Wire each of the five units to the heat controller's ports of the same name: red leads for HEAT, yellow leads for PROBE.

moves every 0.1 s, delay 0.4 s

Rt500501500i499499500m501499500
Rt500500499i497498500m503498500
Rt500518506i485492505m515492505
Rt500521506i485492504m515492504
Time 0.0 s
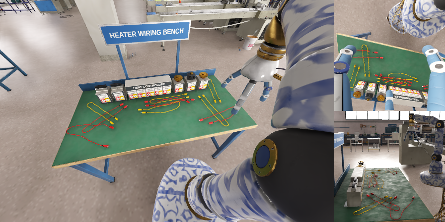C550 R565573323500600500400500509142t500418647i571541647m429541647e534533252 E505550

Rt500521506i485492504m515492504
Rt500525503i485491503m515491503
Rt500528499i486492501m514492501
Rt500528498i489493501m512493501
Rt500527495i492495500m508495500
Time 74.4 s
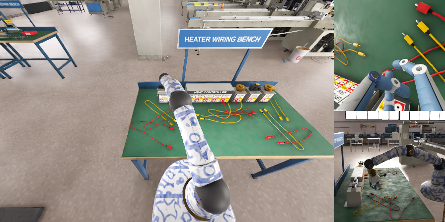C548 R519662393543588481418547534026t500528603i515508646m485508647e511580329 E500549

R502506504500466500500
R504507504500472500500
R505508504500479500500
R505509504500489500500
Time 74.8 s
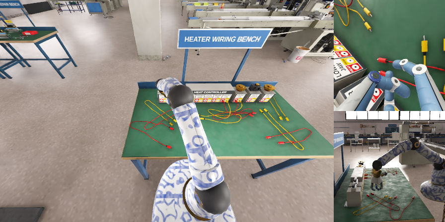C548 R518663396546588510414547480026t500528602i515508646m485508647e512568321 E500549

R505509503500496500500
R504506502
hold
hold
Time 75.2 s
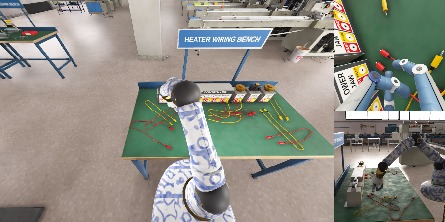C548 R520667399539588526427547450025t500528603i515508646m485508647e515564319 E500549

hold
R504502502
R507505504
R511510506500501501500
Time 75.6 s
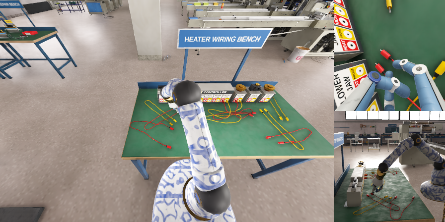C548 R521669399539588527428547449026t500528602i515508646m485508647e515565320 E500549

R512515506
R509517504
R505516502
R502512501
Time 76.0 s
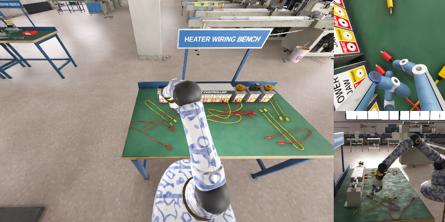C548 R523671401539588527427547450026t500528603i515508646m485508647e516566321 E500549

R500508500
Ri500502501m498504501
Ri500505503m496507502
Ri499508503m495511503
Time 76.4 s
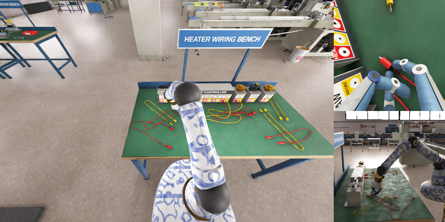C548 R526677402538588527427547450024t500528603i515507646m486507646e517570324 E500549

R501504500i499510503m494514504
Ri490502500m509502500
Rt500500499i486495493m514496493
Rt500500498i488495493
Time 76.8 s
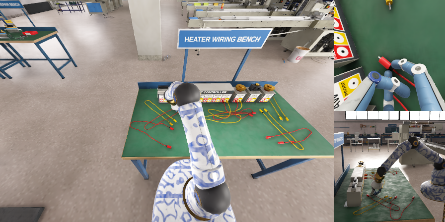C548 R526677402538588527427547450023t500528603i513506646m486506645e516570324 E500549

Ri494498495m507499495
Ri494502497m506502497
Ri494502498m506503498
Rt500500502i494501498
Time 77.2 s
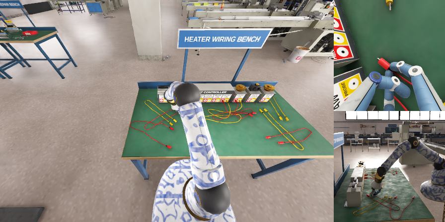C548 R526678402538588527427547450015t500528602i508503644m490504643e516570324 E500549

hold
hold
hold
R500495500
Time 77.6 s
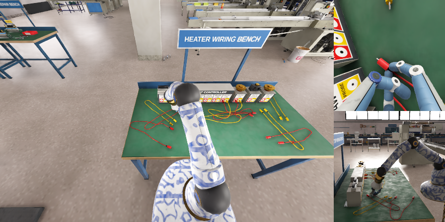C548 R526678402538588527427547450016t500528601i508504643m490504643e516570324 E500549

R500488499500499500500
R502478499500494500500t500499497
R506471498500488500500t500500498i492498495m508499496
R516472497499478500500t500500499i490497494m510498495
R525479496499469500500i489496494
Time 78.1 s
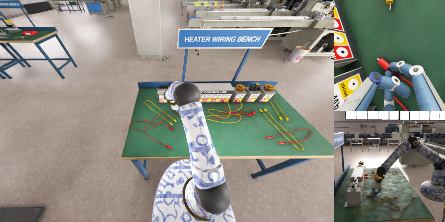C548 R526676402538588527427547450017t500528603i508505644m490506643e517569323 E500549

R531489496500463500500t500500502m511498495
R532497497500462500500t500500501i489497493
R529506503499466500500
R524511510500471500500
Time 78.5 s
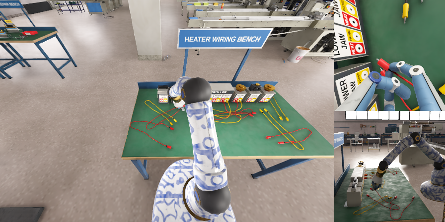C548 R532665401529588537445547431016t500528601i508504643m490505643e526558316 E500549

R515513516500478500500
R508513517500485501500
R503511515500493501500
R501508511
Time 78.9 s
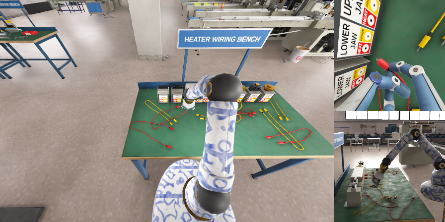C548 R542666403509588547484547413016t500528602i507504643m490505643e545556314 E500549

R499504505
hold
R501500500
hold
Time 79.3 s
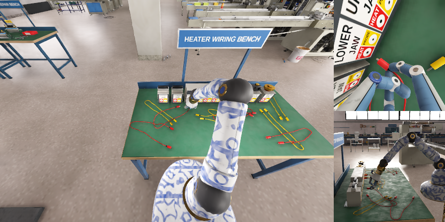C548 R544670409502588547496548412016t500528602i507504642m490505643e554562318 E500549

hold
hold
R500498502500499500500
R500497505499499500500
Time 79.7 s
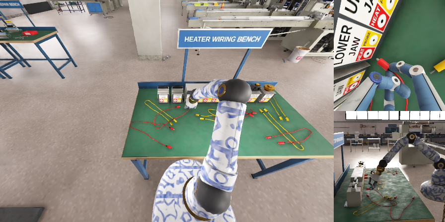C548 R544671409502588548496548412016t500528602i507504642m490505643e554563318 E500549

R500496509498499500500
R500496510497499500500
R500497508
R500498505499499500500
R499499503
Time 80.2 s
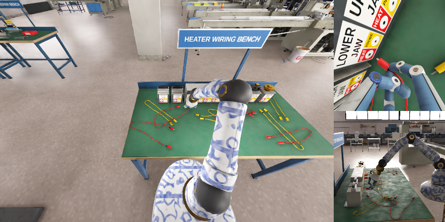C548 R544670411502589546497546412016t500528602i507504642m490505643e555564319 E500549

hold
R500500500
hold
hold
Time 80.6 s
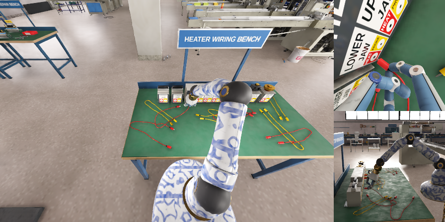C548 R544669414501590545498545410015t500528602i507504642m490505643e557566320 E500549

R500499502
R500499504
R500500505500501500500
R500500505
R500500504
R500500503
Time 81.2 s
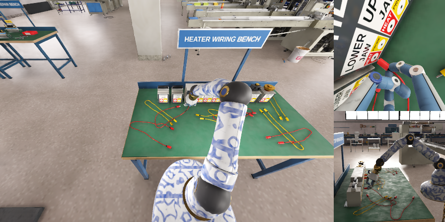C548 R544669414501589545498545411016t500528602i507504642m490505643e557567321 E500549

hold
hold
hold
R500499504500499500500
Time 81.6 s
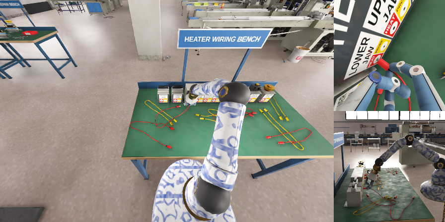C548 R545669416502590544497545411016t500528602i507504643m490506643e557568322 E500549

R499498506500498500500
R499497508501498500500
R499497509501498500500t500500499
R500497511i489494493
